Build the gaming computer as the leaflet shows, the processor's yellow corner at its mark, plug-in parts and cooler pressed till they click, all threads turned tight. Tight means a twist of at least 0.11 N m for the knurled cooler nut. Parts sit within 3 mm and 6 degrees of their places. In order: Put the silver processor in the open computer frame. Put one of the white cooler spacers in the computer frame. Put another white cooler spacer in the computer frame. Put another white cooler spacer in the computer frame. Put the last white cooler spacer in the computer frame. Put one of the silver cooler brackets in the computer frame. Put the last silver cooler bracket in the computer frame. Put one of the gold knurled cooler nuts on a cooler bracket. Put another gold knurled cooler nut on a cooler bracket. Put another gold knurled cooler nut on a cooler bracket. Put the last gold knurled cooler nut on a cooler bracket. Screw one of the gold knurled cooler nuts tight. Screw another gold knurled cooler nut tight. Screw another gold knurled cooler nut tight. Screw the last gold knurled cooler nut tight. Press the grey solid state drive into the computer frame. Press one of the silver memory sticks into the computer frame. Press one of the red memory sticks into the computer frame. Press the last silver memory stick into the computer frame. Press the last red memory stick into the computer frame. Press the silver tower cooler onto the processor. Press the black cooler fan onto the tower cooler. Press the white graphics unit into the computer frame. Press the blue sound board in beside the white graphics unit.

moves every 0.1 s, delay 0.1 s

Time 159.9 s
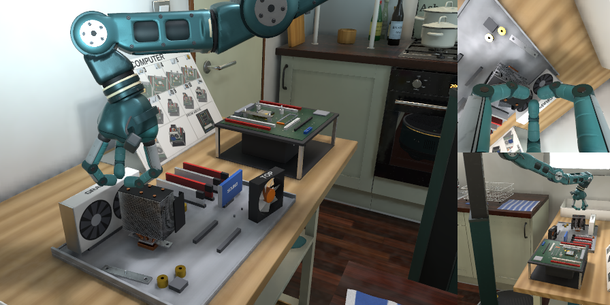C524 R450581401476597500405477521015t500483636i513508636m487508636e510511421

R499500497503484503500
R499500497503484502500
R499500496503483502500
R499500496504483502500
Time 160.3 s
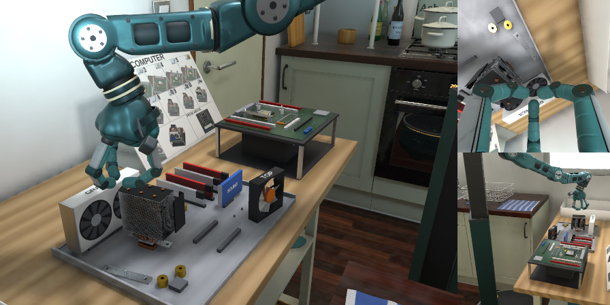C524 R449581400473596498404473497015t500483636i513508636m487508636e511509418

R499501497504484502500
R499500497504484503500
R499500496504483503500
R500501496504483502500
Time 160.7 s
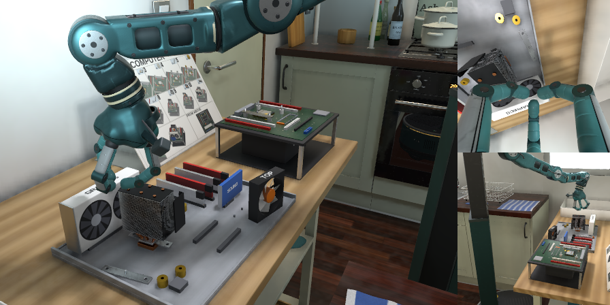C524 R449581398471595496409471472015t500483636i513508636m487508636e512510416

R499500497504484502500
R500501497504484502500
R500501496505484502500
R500502496505484502500
